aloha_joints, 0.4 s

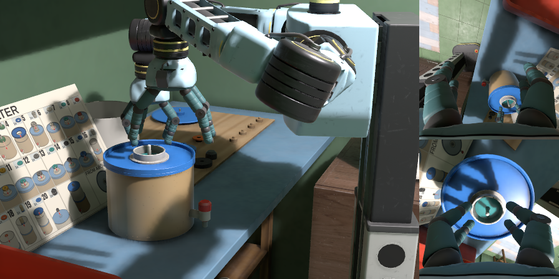R joints 94 12 -90 95 -87 91 68, 412 33 202, 0 0 -100, -97 -26 0, 56, tips 19 -36 131, 19 36 131, -19 36 131, -19 -36 131. L joints 137 81 -113 132 -69 102 49, 330 286 296, 0 -1 -100, 100 -5 0, 112, tips 18 66 131, 19 -66 131, -19 -66 131, -19 66 131. Torso joints 772. Base. Camera 182 1366 640, 7 -95 -31, -100 -8 1
[2.392, 1.407, -1.976, 2.310, -1.198, 1.781, 0.863, 1.00, 0.018, 0.066, 0.131, 0.019, -0.066, 0.131, -0.019, -0.066, 0.131, -0.019, 0.066, 0.131, 1.634, 0.213, -1.563, 1.661, -1.513, 1.588, 1.189, 0.50, 0.019, -0.036, 0.131, 0.019, 0.036, 0.131, -0.019, 0.036, 0.131, -0.019, -0.036, 0.131, 0.772, 0.000, 0.000, 0.000]

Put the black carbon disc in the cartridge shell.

[2.392, 1.407, -1.976, 2.310, -1.198, 1.782, 0.863, 1.00, 0.018, 0.066, 0.131, 0.019, -0.067, 0.131, -0.019, -0.066, 0.131, -0.019, 0.066, 0.132, 1.627, 0.595, -1.557, 2.016, -1.514, 1.595, 1.163, 0.51, 0.019, -0.037, 0.131, 0.019, 0.037, 0.131, -0.019, 0.037, 0.131, -0.019, -0.037, 0.131, 0.772, 0.000, 0.000, 0.000]
